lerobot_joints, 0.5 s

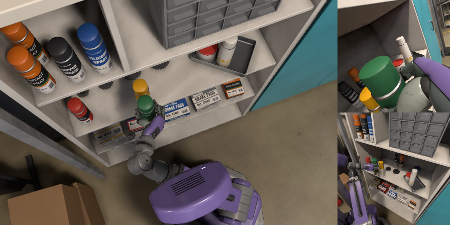R joints -97 129 13 -71 -99 126, 209 461 257, 56 71 -43, 78 -63 -1, 54, tips 16 13 123, 20 82 123, 4 82 123, -13 82 120, -28 80 106. Torso joints 422. Camera -100 214 1513, 25 13 -96, 41 -91 -1
{"j1.pos": -96.6, "j2.pos": 128.8, "j3.pos": 13.0, "j4.pos": -71.0, "j5.pos": -98.8, "j6.pos": 126.3, "grip.pos": 58, "thumb_x.pos": 15.6, "thumb_y.pos": 13.3, "thumb_z.pos": 122.5, "index_x.pos": 20.4, "index_y.pos": 82.3, "index_z.pos": 123.2, "middle_x.pos": 3.5, "middle_y.pos": 82.2, "middle_z.pos": 123.1, "ring_x.pos": -13.0, "ring_y.pos": 81.7, "ring_z.pos": 119.7, "little_x.pos": -27.9, "little_y.pos": 79.5, "little_z.pos": 106.5, "t1.pos": 422.4}

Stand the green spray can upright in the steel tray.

{"j1.pos": -84.6, "j2.pos": 133.3, "j3.pos": 11.6, "j4.pos": -75.0, "j5.pos": -103.7, "j6.pos": 123.0, "grip.pos": 42, "thumb_x.pos": 17.1, "thumb_y.pos": 49.5, "thumb_z.pos": 110.6, "index_x.pos": 19.9, "index_y.pos": 66.7, "index_z.pos": 123.2, "middle_x.pos": 4.3, "middle_y.pos": 68.5, "middle_z.pos": 120.4, "ring_x.pos": -12.5, "ring_y.pos": 76.0, "ring_z.pos": 119.0, "little_x.pos": -28.0, "little_y.pos": 79.6, "little_z.pos": 106.5, "t1.pos": 422.6}
